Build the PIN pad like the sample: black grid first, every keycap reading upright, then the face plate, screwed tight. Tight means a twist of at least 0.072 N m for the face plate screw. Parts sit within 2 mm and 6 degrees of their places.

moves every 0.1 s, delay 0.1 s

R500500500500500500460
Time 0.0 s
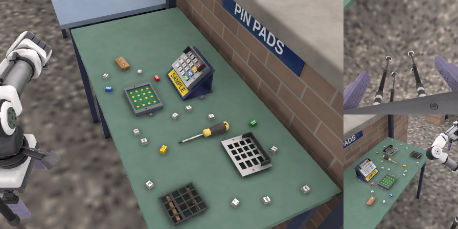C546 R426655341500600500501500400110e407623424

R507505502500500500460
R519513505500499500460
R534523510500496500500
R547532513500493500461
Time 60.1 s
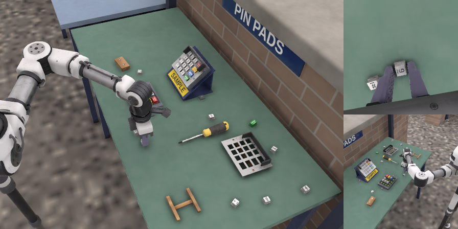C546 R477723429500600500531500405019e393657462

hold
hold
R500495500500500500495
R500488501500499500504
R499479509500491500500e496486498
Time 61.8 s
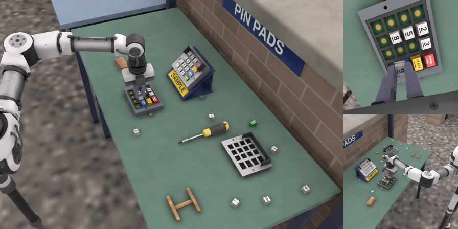C546 R471712477500600499593500536015e382648461

R499505509
hold
R500501499500500500500
hold
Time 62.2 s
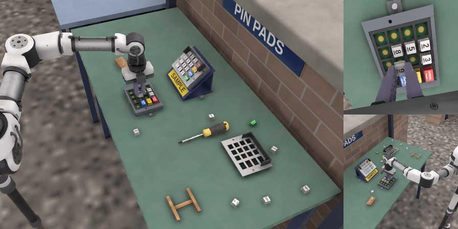C546 R470714481500600500591500540015e382649461

hold
R501506500
R500512500
R500515500
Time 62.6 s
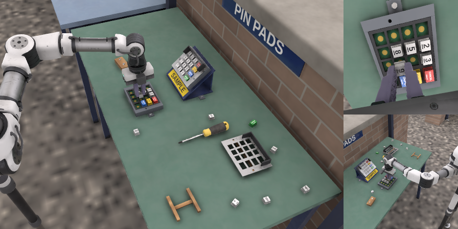C546 R470716481500600500591500541015e382650461

R500512500
R500507500e500500500
hold
hold
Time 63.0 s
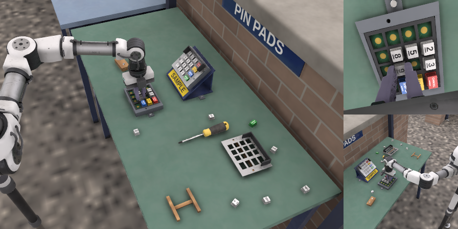C546 R470720481500600500591500541015e382652462

hold
R500501500500500500510
R500501500500500500509
hold
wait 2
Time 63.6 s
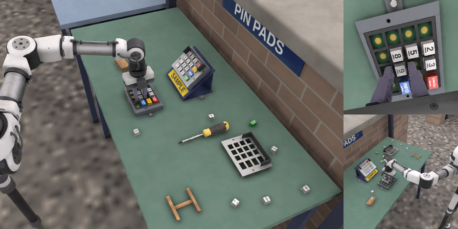C546 R470720480500600500591500540025e382651461

hold
R500496500
R500490499
R506487492500501500500
R515488479500502500500
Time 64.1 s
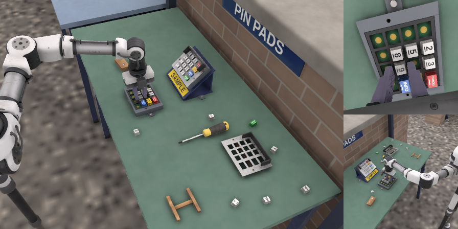C546 R470718480500600500591500540024e382651461

R527492464500505500500e521494499
R535496452500510500500e530496499
R540499445500515500500e537498498
R541500442500518500500e541498496
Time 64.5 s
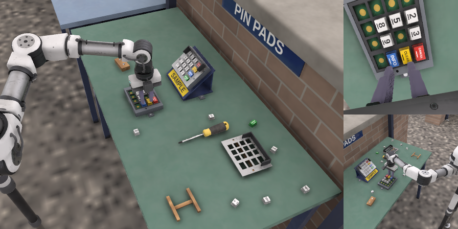C546 R480715468500600501594500534024e389649461

R542501443500519500500e544500494
R542500443500519500500e548501491
R542500443499519500500e548504489
R541500443499520500500e550503485
